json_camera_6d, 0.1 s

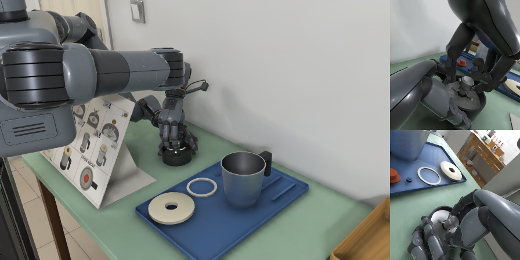R -61 33 1158, 4 89 45, -32 44 -84, 38, tips 17 20 124, 26 75 124, 6 75 124, -13 40 66. L -59 66 1184, 4 87 -49, -99 10 9, 93, tips 16 7 123, 29 -105 124, 6 -100 125, -14 -42 56. Base. Camera 618, -4 -89 -45
{"right": {"position": [-0.061, 0.033, 1.158], "rotation": [0.946, 0.108, -0.305, -0.320, 0.444, -0.837], "gripper": 0.038, "thumb": [0.017, 0.020, 0.124], "index": [0.026, 0.075, 0.124], "middle": [0.006, 0.075, 0.124], "ring": [-0.013, 0.040, 0.066]}, "left": {"position": [-0.059, 0.066, 1.184], "rotation": [-0.126, -0.482, -0.867, -0.991, 0.096, 0.090], "gripper": 0.093, "thumb": [0.016, 0.007, 0.123], "index": [0.029, -0.105, 0.124], "middle": [0.006, -0.100, 0.125], "ring": [-0.014, -0.042, 0.056]}, "base": [0.000, 0.000, 0.000]}

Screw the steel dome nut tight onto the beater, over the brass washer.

{"right": {"position": [-0.061, 0.033, 1.159], "rotation": [0.947, 0.109, -0.304, -0.320, 0.443, -0.837], "gripper": 0.045, "thumb": [0.017, 0.017, 0.123], "index": [0.026, 0.077, 0.125], "middle": [0.006, 0.078, 0.125], "ring": [-0.013, 0.040, 0.067]}, "left": {"position": [-0.059, 0.068, 1.185], "rotation": [-0.124, -0.480, -0.868, -0.992, 0.094, 0.090], "gripper": 0.078, "thumb": [0.016, -0.015, 0.126], "index": [0.028, -0.091, 0.127], "middle": [0.006, -0.094, 0.126], "ring": [-0.013, -0.042, 0.056]}, "base": [0.000, 0.000, 0.000]}
